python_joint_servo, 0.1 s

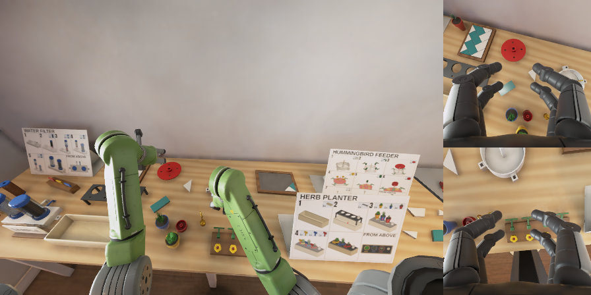R joints -32 -40 93 74 106 151 -115, 419 -39 210, 29 -3 -96, -20 -98 -2, 45, tips 18 -31 147, 18 30 147, -18 30 147, -18 -30 147. L joints 7 -25 95 69 42 -123 134, 566 259 334, 64 9 -77, 14 -99 0, 48, tips 18 32 147, 18 -32 147, -18 -32 147, -18 32 147. Torso joints 789. Base. Camera 117 -3 765, 76 -4 -65, -5 -100 0
right.servo_j([-0.563, -0.693, 1.624, 1.296, 1.850, 2.631, -1.999])
right.gripper.move(0.045)
right.move_thumb(0.018, -0.031, 0.147)
right.move_index(0.018, 0.030, 0.147)
right.move_middle(-0.018, 0.030, 0.147)
right.move_ring(-0.018, -0.030, 0.147)
left.servo_j([0.118, -0.429, 1.654, 1.209, 0.735, -2.155, 2.337])
left.gripper.move(0.048)
left.move_thumb(0.018, 0.032, 0.147)
left.move_index(0.018, -0.032, 0.147)
left.move_middle(-0.018, -0.032, 0.147)
left.move_ring(-0.018, 0.032, 0.147)
torso.move(0.789)
base.move(0.000, 0.000, 0.000)

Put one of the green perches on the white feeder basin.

right.servo_j([-0.643, -0.676, 1.407, 1.427, 1.942, 2.491, -1.896])
right.gripper.move(0.046)
left.servo_j([0.118, -0.428, 1.654, 1.208, 0.734, -2.154, 2.337])
left.move_index(0.018, -0.033, 0.147)
left.move_middle(-0.018, -0.033, 0.147)
left.move_ring(-0.018, 0.033, 0.147)
